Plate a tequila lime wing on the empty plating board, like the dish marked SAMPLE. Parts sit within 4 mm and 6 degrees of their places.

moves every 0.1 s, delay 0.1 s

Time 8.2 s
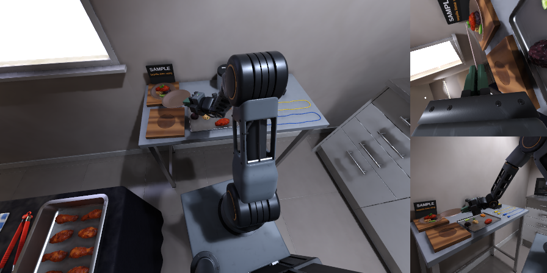C556 R471633388421533552528594482003e522547316

R472508462500496500500
R479507471500497500500
R486505481500497500500
R492503490
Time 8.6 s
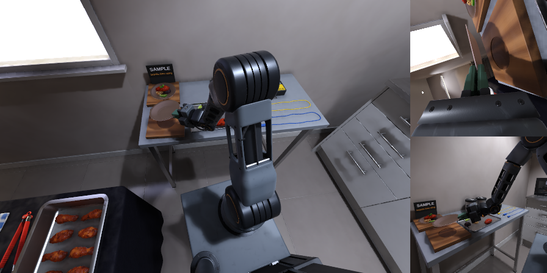C556 R462636375419533548528594483003e517546313

hold
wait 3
R500500500
hold
hold
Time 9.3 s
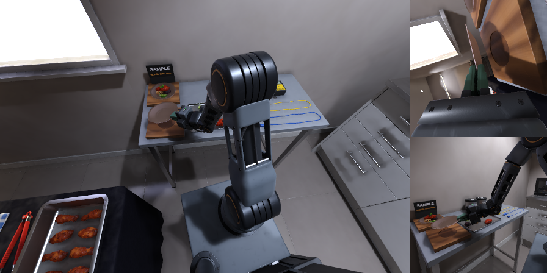C556 R461637374418533548529594483003e516546313

R500502500
R500505500499500499500
R501510500498500497500
R501514499497500495500
R502518499497500494500
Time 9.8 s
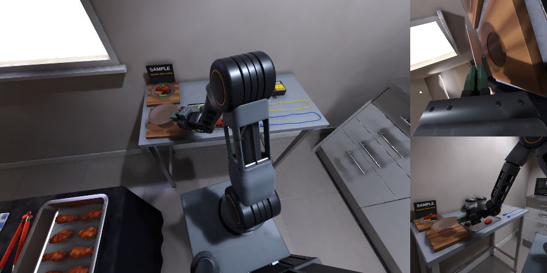C556 R461640374419536547531593482003e515547315

R502520499496500494500
R501518499497500495500
R501515499498500496500
R501513500
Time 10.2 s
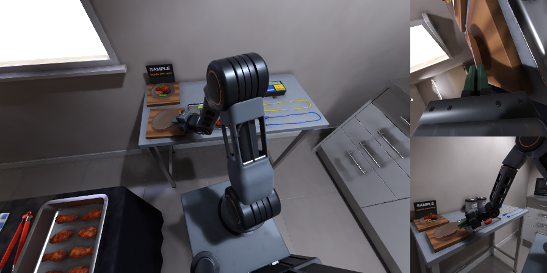C556 R462648374423544545538590478003e514549318

R500510501498500498500
R499506501
R499503500
hold
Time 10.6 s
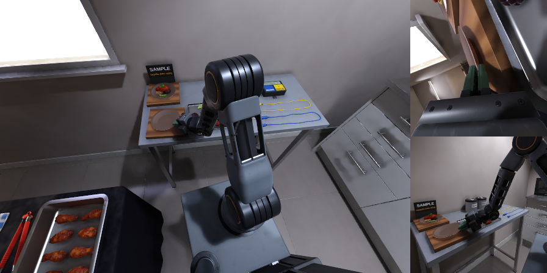C556 R462651374423546544540589476005e513551320

hold
R500501500
hold
hold
R500501500500500499510
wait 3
